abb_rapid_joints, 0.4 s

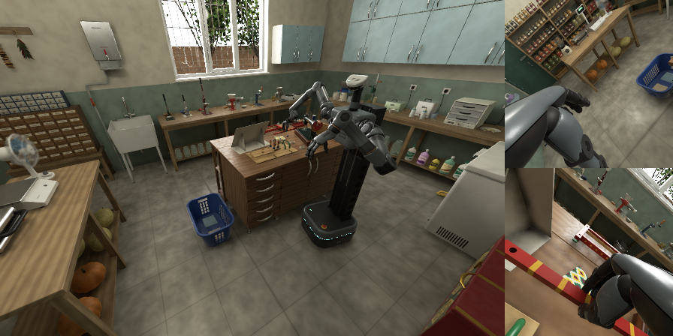R joints 22 132 -86 98 -103 17 -94, 225 -713 145, 1 -1 -100, 23 -97 1, 14, tips 16 30 123, 25 60 125, 6 61 124, -13 42 57. L joints 29 64 5 127 64 -103 39, 519 315 409, 0 0 -100, -100 0 0, 96, tips 17 13 122, 29 -106 123, 6 -107 125, -18 -107 121. Torso joints 703. Base. Camera 1110 1101 895, -22 -82 -53, -96 28 -2
T_ROB_R: MoveAbsJ [22.4,131.6,-85.9,98.3,-102.8,17.1,-94.1], vmax, fine, tool0;
T_ROB_R: g_MoveTo 14.1;
T_ROB_R: Set_thumb [15.9,29.5,123.4];
T_ROB_R: Set_index [24.6,59.7,125.1];
T_ROB_R: Set_middle [5.6,60.5,124.2];
T_ROB_R: Set_ring [-13.5,42.1,57.0];
T_ROB_L: MoveAbsJ [29.0,64.3,5.0,127.2,63.8,-103.0,38.8], vmax, fine, tool0;
T_ROB_L: g_MoveTo 96.0;
T_ROB_L: Set_thumb [16.8,12.6,122.0];
T_ROB_L: Set_index [29.1,-106.0,123.5];
T_ROB_L: Set_middle [5.6,-106.9,124.6];
T_ROB_L: Set_ring [-18.0,-107.0,121.0];
Set_torso [702.5];
Set_base [0.0,0.0,0.0];

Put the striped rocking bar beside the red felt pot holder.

T_ROB_R: MoveAbsJ [21.8,118.9,-89.2,88.5,-118.3,15.2,-78.5], vmax, fine, tool0;
T_ROB_R: g_MoveTo 0.0;
T_ROB_R: Set_thumb [20.9,56.5,113.4];
T_ROB_R: Set_index [23.6,44.9,120.1];
T_ROB_R: Set_middle [5.6,49.5,119.3];
T_ROB_R: Set_ring [-13.5,43.1,56.0];
T_ROB_L: MoveAbsJ [28.8,64.3,5.2,127.2,63.8,-103.0,38.7], vmax, fine, tool0;
